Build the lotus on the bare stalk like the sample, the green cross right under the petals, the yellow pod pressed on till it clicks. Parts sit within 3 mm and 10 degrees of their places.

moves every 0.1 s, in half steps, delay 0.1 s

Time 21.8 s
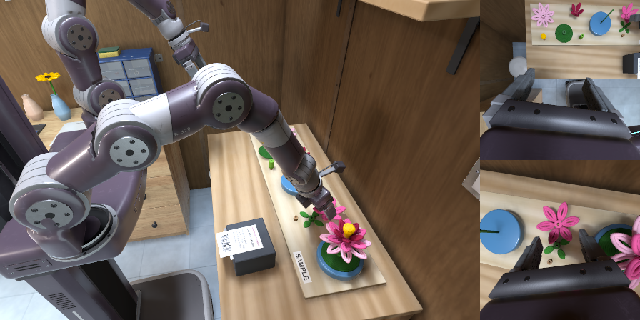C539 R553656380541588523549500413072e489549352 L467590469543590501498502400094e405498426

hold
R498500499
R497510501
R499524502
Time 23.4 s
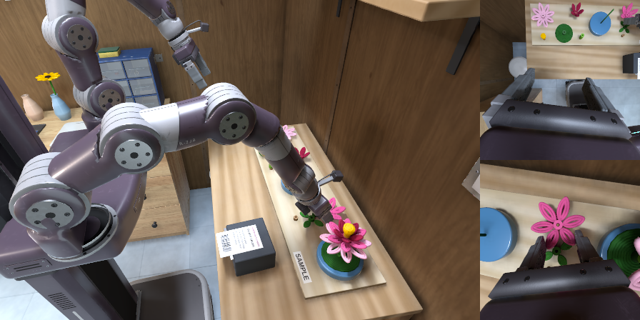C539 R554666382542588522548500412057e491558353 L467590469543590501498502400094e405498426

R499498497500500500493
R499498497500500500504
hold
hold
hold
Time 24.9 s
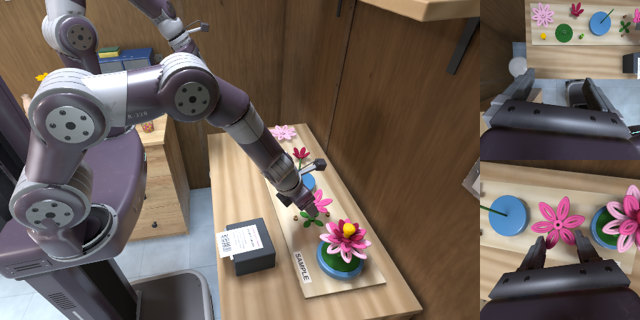C539 R532648372542588522546500411057e469540345 L466590469543590501498502400094e405498426

R422482419499506502500
R436488410499506502500
R451492401
R468498393497504501500
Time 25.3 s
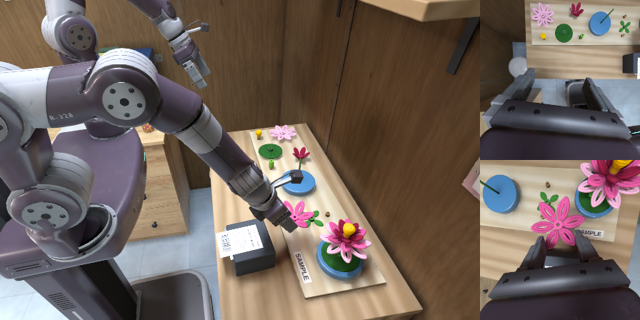C539 R520644356543588521543500409057e454537333 L466590469543590501498502400094e405498426

R482502390497504501500e490494452
R495504404e511492459 Le502498501
R504504425e514498467
R504506450498502499500e510504476
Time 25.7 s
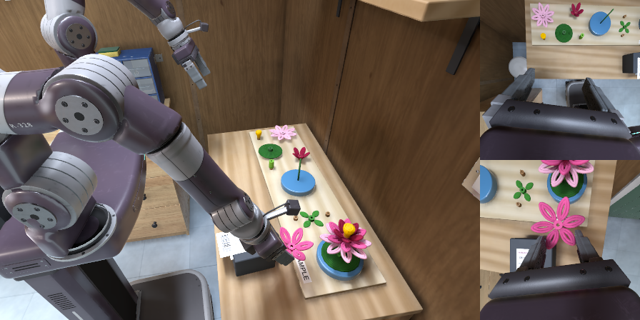C539 R517645335543588520541501409057e454536324 L466590469543590501498502400094e405498427

R502502470
R500500485
hold
hold
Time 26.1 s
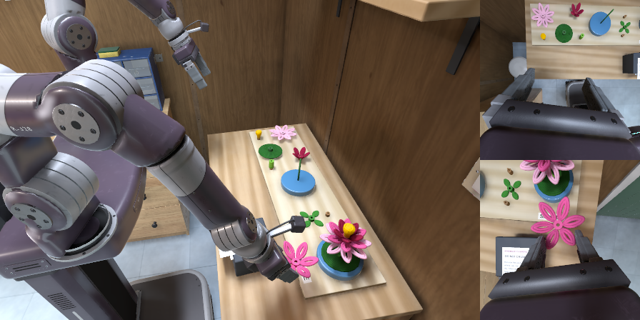C539 R518645329543588519540500409057e455536322 L466590469543590501498502400094e405498427

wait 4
R500498500
hold
hold
L507508499
L518522499
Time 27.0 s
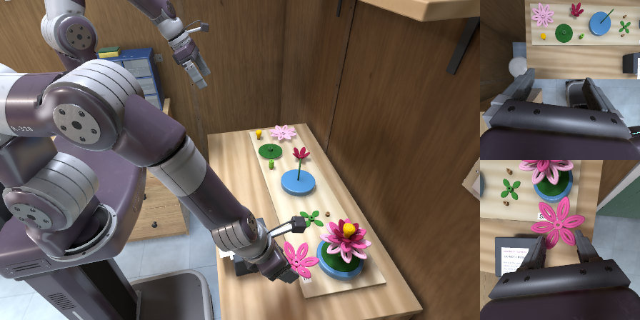C539 R518645329543588519540500408057e455536322 L467591469543590501498502400094e406498427

L533542499
R499500502 L549560497499500497500
L558572497
L562576498500500496460
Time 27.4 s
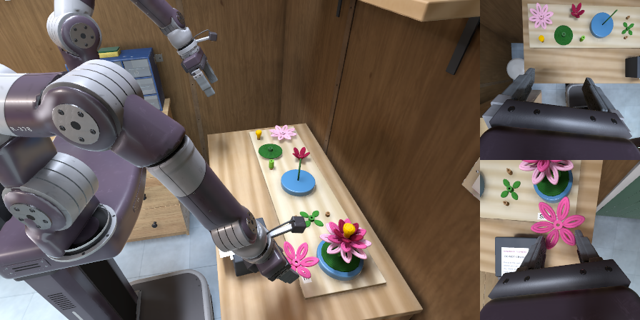C539 R518646329543588519540500408057e455536323 L476601469544590500498502400094e417502436

L563576496501500494460
R498498499 L563576496501498494465
L563576496499498493500
L563576494499500491500
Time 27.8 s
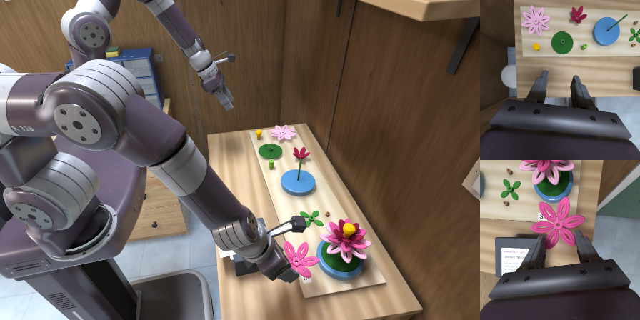C539 R518646329543588519540500408057e455536323 L492620469547588500498501400045e433513445

L563576496499500491500
L563576496499498491500
L563576496
L563576496501500494500
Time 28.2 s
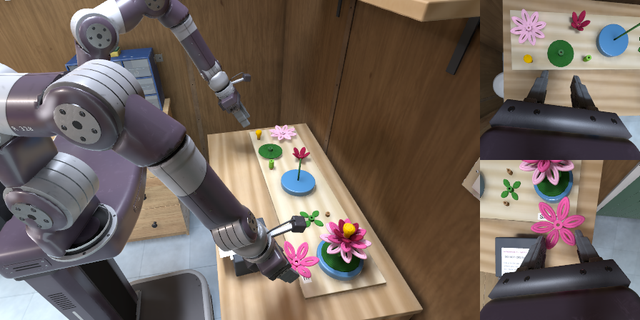C539 R518645329543588519540500408057e455536323 L505636468551586500499500400045e445530448

L562574498501500494500
L557572498
L544560499500498496500
L530546500
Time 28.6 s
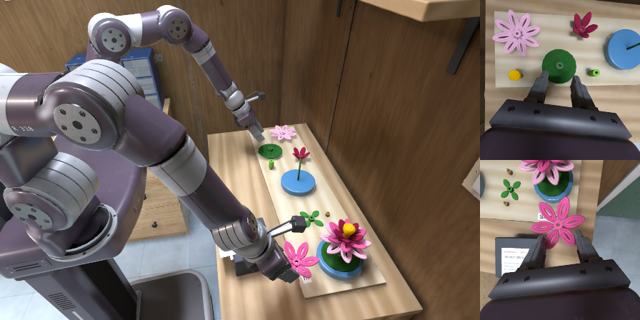C539 R518646329543588519540500408057e454536323 L518652468552585499499500400045e454547450

L518528499
L507516499
hold
L500500500
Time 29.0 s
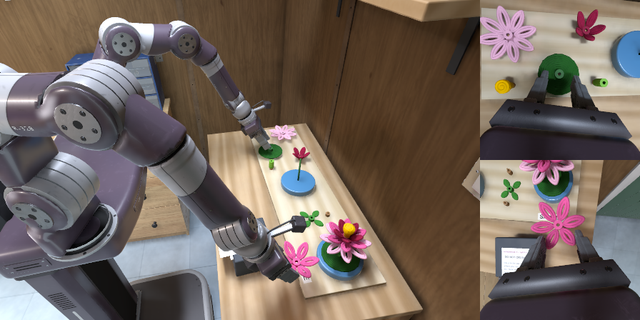C539 R518646329543588519540500409057e455536323 L521658468553585499499500400045e456552450

hold
hold
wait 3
L496496498
hold
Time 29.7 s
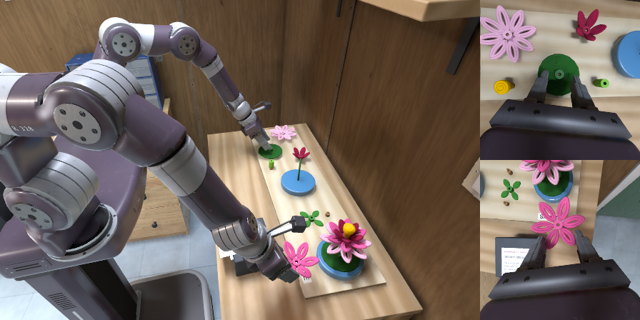C539 R518646329543588519540500409057e455536323 L521658468554584500499500400045e456552450

hold
hold
L509502499
L519506502
L522514501
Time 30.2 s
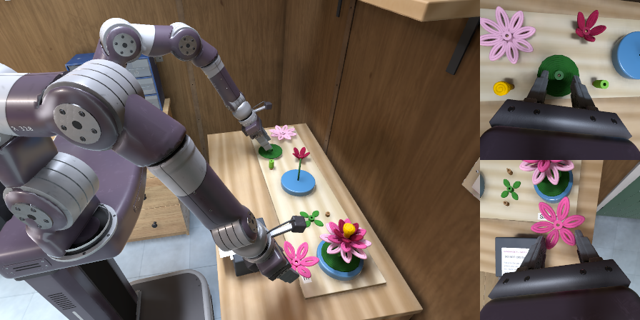C539 R518645329543588519540500408057e455536323 L523659468554584500499500400045e458553450

L517522501
L509518499
L503510499
hold
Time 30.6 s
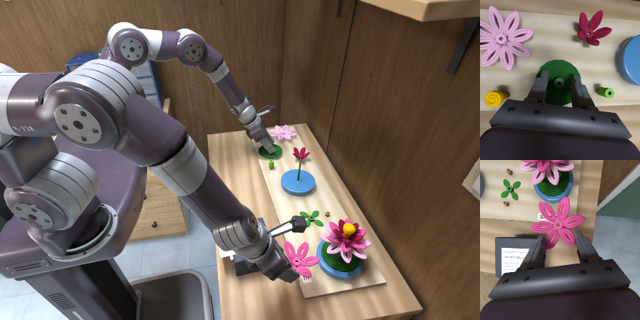C539 R518646329543588519540500409057e455536323 L526663468554584499499500400045e460558450

hold
hold
L500498500500500500468
hold
hold
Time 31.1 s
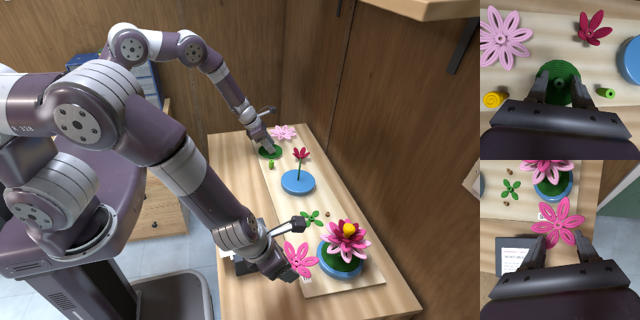C539 R518646329543588519540500408057e455536323 L526663468554584500499500400025e460558450

hold
hold
L496498498500500500493
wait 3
L498484499
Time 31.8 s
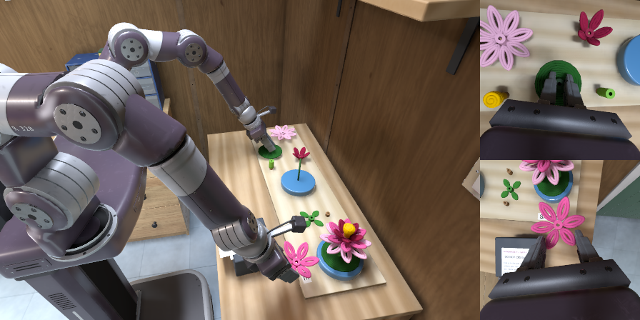C539 R518646329543588519540500408057e455536323 L526663468553585499499500400019e460558450

L499468497
L504446485500504500500
L511430470500506500500
L517422451500512500500
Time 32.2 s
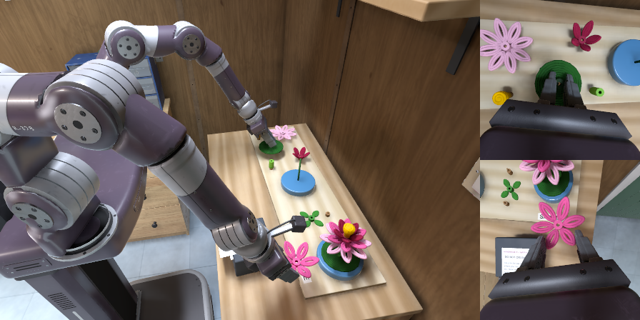C539 R518645329543588519540500408057e455536323 L527653465554584499497500400019e459548448

L522420433500518500500
L526424424500522500500
L528428420498524499500
L528434420498520499500
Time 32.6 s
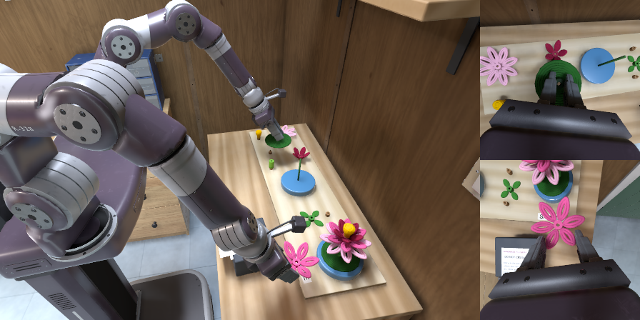C539 R518646329543588519540500408057e455536323 L534635447553584490481500402019e460535440

L525442426500516500500
L520464443
L512484462498504499500
L505500483
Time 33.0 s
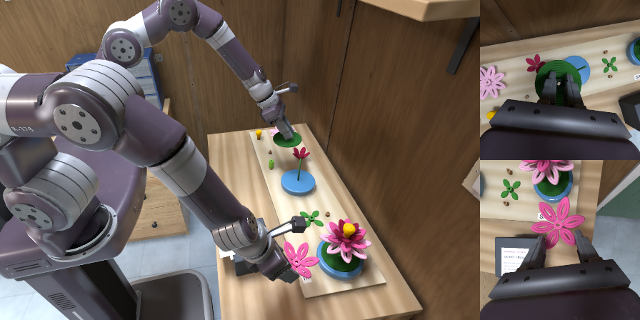C539 R518646329543588519540500409057e455536323 L538629436552584487475500403019e461530434

L500508496
L497508501
hold
hold
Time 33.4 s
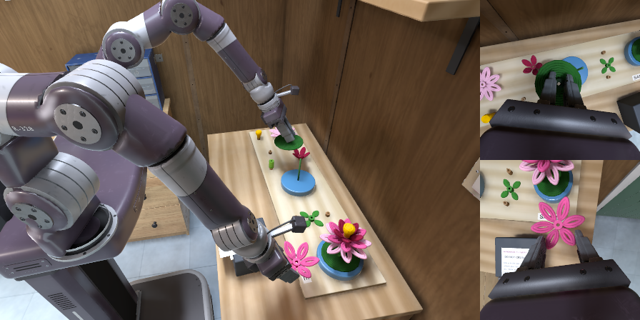C539 R518646329543588519540500408057e455536323 L538630436552584486475500403019e462531434

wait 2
L506498487
L513498471
L524500449
L530504435
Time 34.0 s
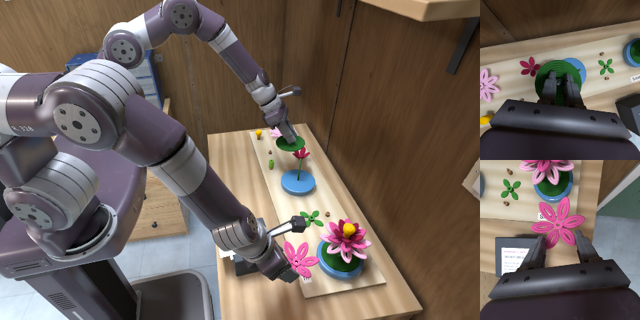C539 R518646329543588519540500408057e455536323 L540630432552584486475500403019e464532430

L529508438
L519510456
L509508478
L503506493
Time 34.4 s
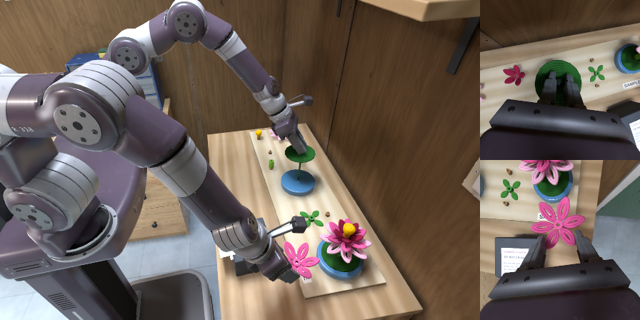C539 R518646329543588519540500409057e454536323 L546633420552584486475500403019e467535425

L498504499
hold
hold
hold
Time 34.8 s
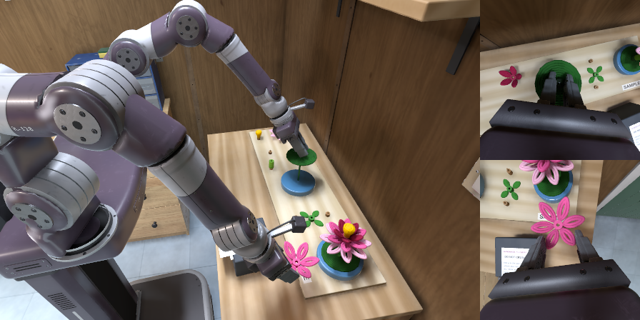C539 R518646329543588519540500408057e455536323 L546633420552584486475500403019e467536424

hold
hold
hold
L497498503
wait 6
L496502498
L495506496
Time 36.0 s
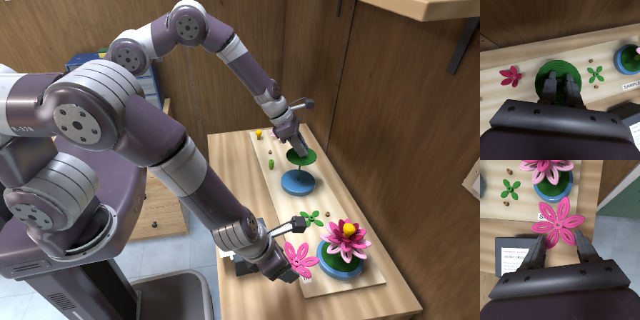C539 R518646329543588519540500409057e455536323 L546634420552584486475500403019e467536425

L496508498
L496510500
L496520500
L498528499
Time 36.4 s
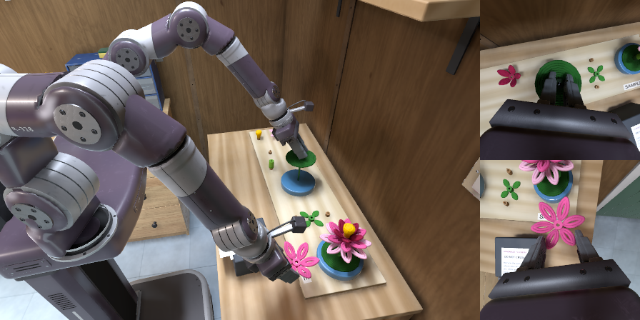C539 R518646329543588519540500409057e455536323 L546637420552584486475500403019e468538424

L497540501
L496552500
L496558500
L496558500500500500504
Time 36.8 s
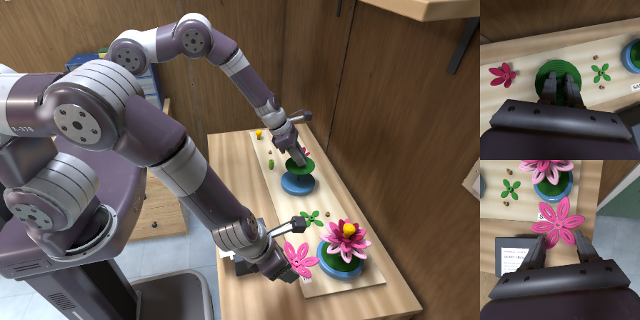C539 R518646329543588519540500408057e455536323 L546648420552584486475500403019e470547424

L497554501
L497546501
L497532501
L497518501500500500513
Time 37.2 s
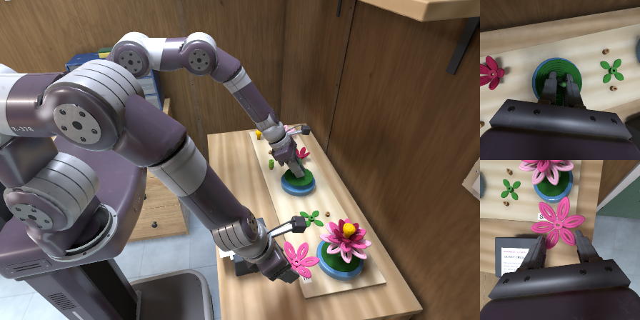C539 R518646329543588519540500408057e454536323 L546658420552584486475500403018e471557425

L497508501
hold
hold
L486490503
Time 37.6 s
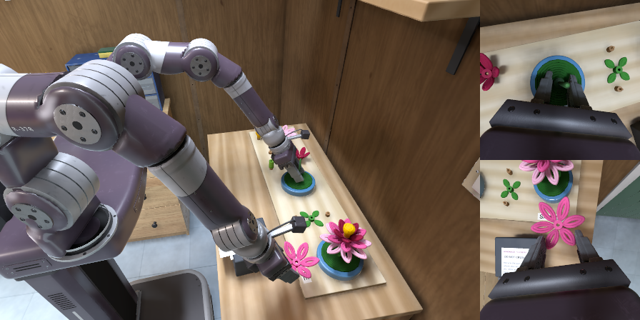C539 R518646329543588519540500409057e454536323 L546660420552584486475500403031e472558425

L469482511
L449472528500498500500
L432466547502496501511
L423466563501494503500
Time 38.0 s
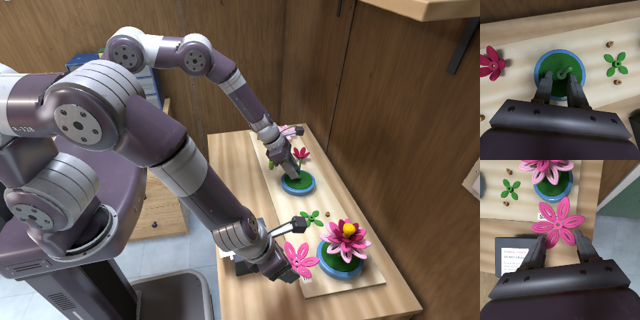C539 R518646329543588519540500409057e455536323 L538655424552584487476500403036e463551428

L421472573500494504500
L429482574500494504500
L441492566
L461504544499496502500
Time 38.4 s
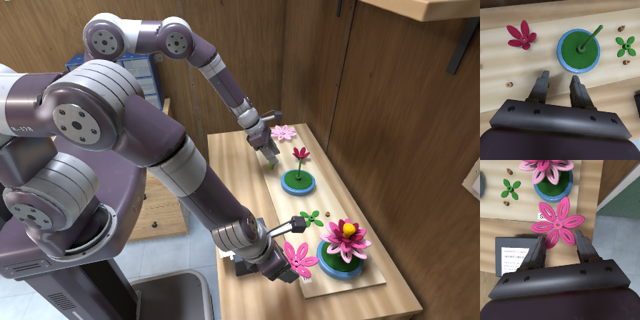C539 R518646329543588519540500409057e455536322 L523650439551585490480500402042e453545435

L482514523
L496516509
L501514503
hold
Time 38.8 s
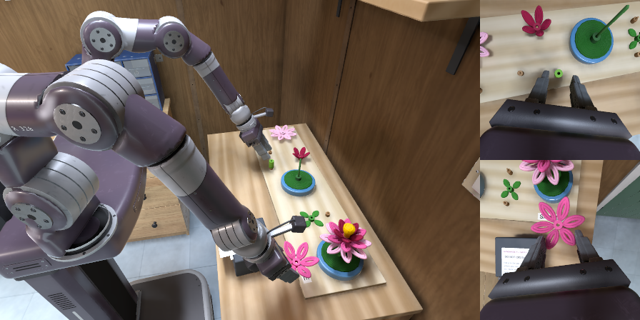C539 R518646329543588519540500408057e455536323 L520653444551585490481500402042e453547437

hold
L498498499
hold
hold
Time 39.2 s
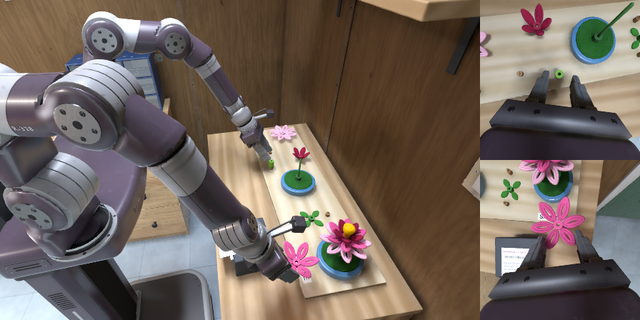C539 R518646329543588519540500409057e455536323 L520654444551586490482500402042e453548437

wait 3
L499498497
hold
L498498499
hold
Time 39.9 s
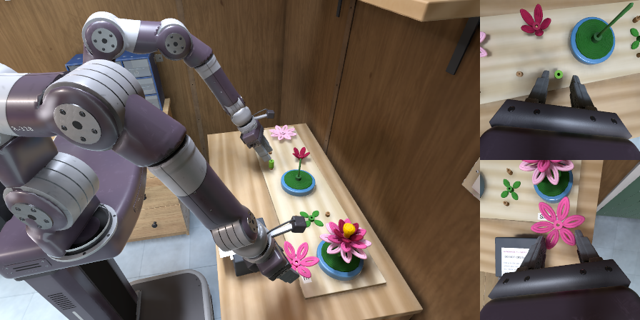C539 R518646329543588519540500408057e455536323 L520654444551586490482500402042e453548437

hold
L500488496
L500480489500502500500
L500478485500512500500
L503480484500524500500
L503492488500528500500
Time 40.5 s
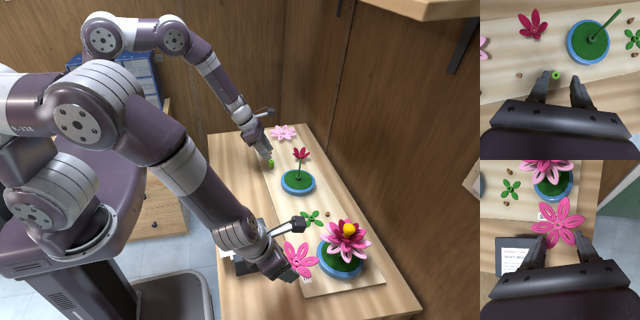C539 R518646329543588519540500409057e455536323 L521650441550586487475500403042e454544437

L502502490500530500500
L501508492498532499500
L501512494498530499500
L502518494500520500500
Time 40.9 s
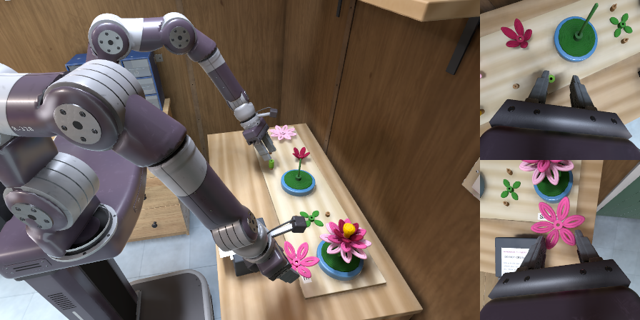C539 R518646329543588519540500409057e455536323 L521652439545586475451500413042e457546440

L502522494500510500500
L502516494
L502508496
hold
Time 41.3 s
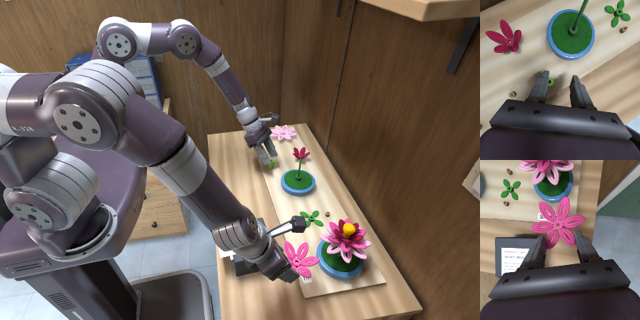C539 R518646329543588519540500408057e455536323 L522655438544586473447500415042e459550441

hold
hold
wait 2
L494484504
L491472507500496500500
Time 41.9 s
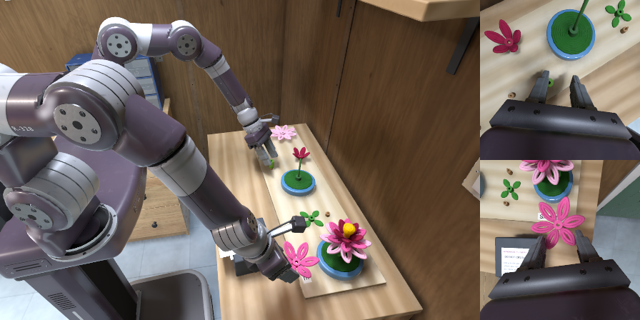C539 R518646329543588519540500408057e455536323 L522655438544586473448500415042e459549441

L489472515500484500500
L491484520500474500500
L500506515500474500500
L506524507500480500500
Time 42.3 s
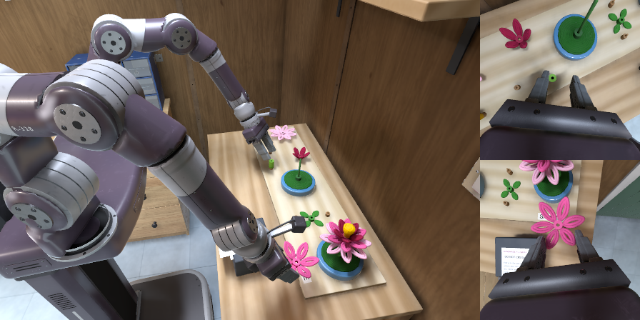C539 R518645329543588519540500408057e455536323 L521652442548585480461499408042e456546440

L506524501
L504512500
L499504497
L496500498
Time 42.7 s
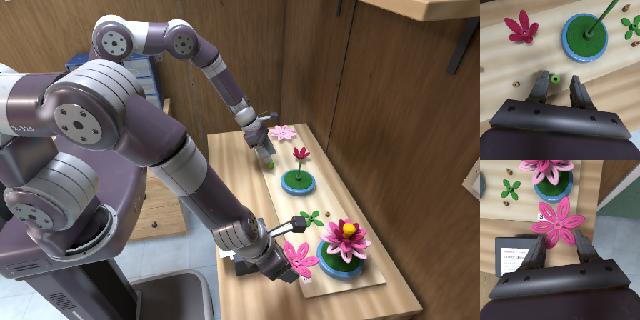C539 R518646329543588519540500409057e455536323 L522655442548586482465499406042e457549440

hold
hold
hold
L502506505
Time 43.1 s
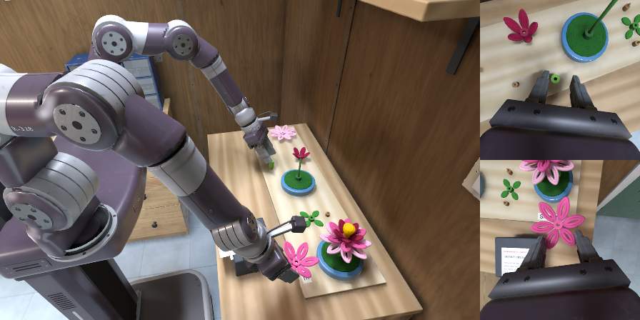C539 R518646329543588519540500408057e455536323 L522656442548586482465499406042e457549440

L505514509
L507522505
L506528502
L504522500
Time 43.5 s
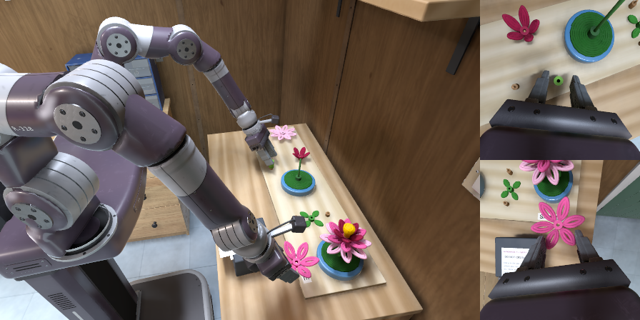C539 R518646329543588519540500408057e455536323 L524661443548586481465499406042e459554441

L503510499
hold
hold
hold
L498498499501498498470
